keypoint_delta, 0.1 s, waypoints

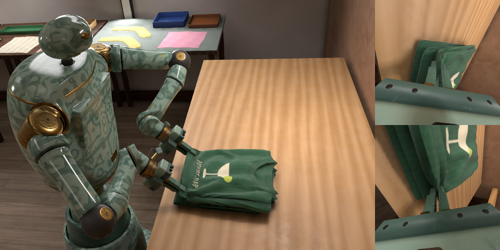R -113 933 986, 73 67 -11, 66 -74 -11, 7. L -73 933 1184, 73 67 -13, 66 -74 -11, 7. Base. Camera 993, -5 56 83, 100 10 0

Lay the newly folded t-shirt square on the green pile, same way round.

R497501500495505500501499500 L497501501495505499501499497 B500500500
